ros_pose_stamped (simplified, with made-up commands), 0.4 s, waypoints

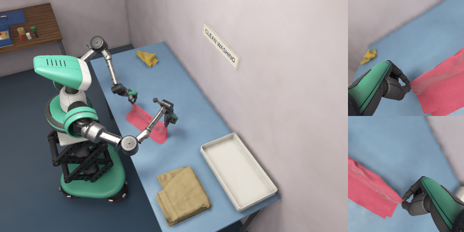R 555 -264 914, -38 -18 -91, 82 39 -42, 0, tips 12 41 123, 16 53 125, 7 45 63, -10 43 55, -22 42 50. L 420 17 914, -3 -3 -100, -90 -43 4, 0, tips 15 -42 123, 16 -54 124, 6 -45 63, -10 -43 56, -22 -42 51. Base. Camera 124 -1248 2320, 28 57 -77, 91 -42 2
right_pose: {position: {x: 0.5548, y: -0.2643, z: 0.9136}, orientation: {x: -0.520, y: -0.826, z: 0.184, w: 0.116}}
right_gripper: {position: 0.0000}
right_thumb: {thumb_x: 0.0121, thumb_y: 0.0408, thumb_z: 0.1235}
right_index: {index_x: 0.0165, index_y: 0.0529, index_z: 0.1248}
right_middle: {middle_x: 0.0067, middle_y: 0.0450, middle_z: 0.0628}
right_ring: {ring_x: -0.0101, ring_y: 0.0435, ring_z: 0.0554}
right_little: {little_x: -0.0219, little_y: 0.0422, little_z: 0.0504}
left_pose: {position: {x: 0.4196, y: 0.0167, z: 0.9138}, orientation: {x: 0.845, y: -0.534, z: -0.008, w: 0.021}}
left_gripper: {position: 0.0000}
left_thumb: {thumb_x: 0.0150, thumb_y: -0.0420, thumb_z: 0.1226}
left_index: {index_x: 0.0165, index_y: -0.0539, index_z: 0.1243}
left_middle: {middle_x: 0.0062, middle_y: -0.0446, middle_z: 0.0627}
left_ring: {ring_x: -0.0102, ring_y: -0.0428, ring_z: 0.0559}
left_little: {little_x: -0.0220, little_y: -0.0423, little_z: 0.0506}
base: {forward: 0.0000, left: 0.0000, turn_left: 0.000}

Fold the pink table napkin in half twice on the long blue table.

right_pose: {position: {x: 0.5851, y: -0.2500, z: 0.8830}, orientation: {x: -0.520, y: -0.824, z: 0.192, w: 0.120}}
right_thumb: {thumb_x: 0.0166, thumb_y: 0.0577, thumb_z: 0.1171}
right_index: {index_x: 0.0192, index_y: 0.0373, index_z: 0.1178}
right_middle: {middle_x: 0.0066, middle_y: 0.0450, middle_z: 0.0629}
right_ring: {ring_x: -0.0108, ring_y: 0.0433, ring_z: 0.0555}
right_little: {little_x: -0.0216, little_y: 0.0415, little_z: 0.0512}
left_pose: {position: {x: 0.4501, y: 0.0312, z: 0.8829}, orientation: {x: 0.844, y: -0.534, z: 0.028, w: -0.035}}
left_thumb: {thumb_x: 0.0195, thumb_y: -0.0711, thumb_z: 0.1069}
left_index: {index_x: 0.0230, index_y: -0.0249, index_z: 0.1073}
left_middle: {middle_x: 0.0061, middle_y: -0.0446, middle_z: 0.0626}
left_ring: {ring_x: -0.0104, ring_y: -0.0424, ring_z: 0.0563}
left_little: {little_x: -0.0216, little_y: -0.0423, little_z: 0.0505}
